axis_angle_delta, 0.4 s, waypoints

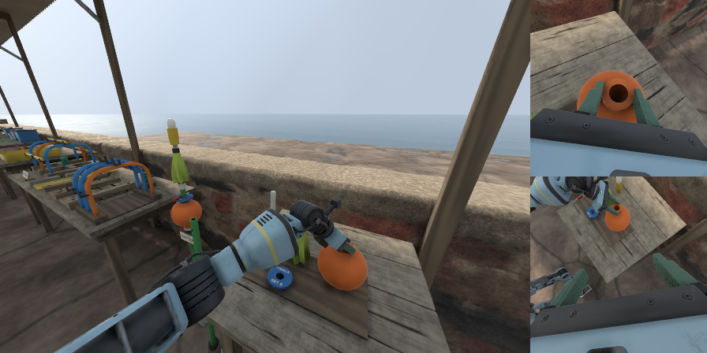R 523 -290 492, 36 46 -81, 86 -50 11, 110. L 740 -10 181, 50 -55 -67, -74 -67 0, 48. Base. Head 24 20. Camera 209 38 584, 86 38 -34, 41 -91 0

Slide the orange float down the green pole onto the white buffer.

right position: 0.0 0.0 0.0
left position: 0.1 0.0 2.3; gripper: 3.8
base: 0.0 0.0 0.0
